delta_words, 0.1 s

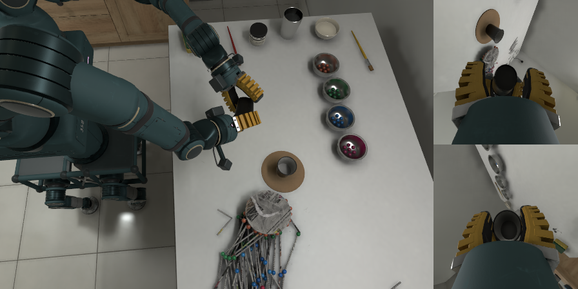R 80 706 347, 75 47 46, -57 82 8, 47. L 85 704 406, 60 47 -65, 56 -82 -8, 61. Camera 896, 0 93 37, 100 -1 0

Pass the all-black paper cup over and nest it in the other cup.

R right 6 down 1 near 17 tipnear 4 ccw 2 tipright 2 close 3 L left 10 up 10 away 20 open 4
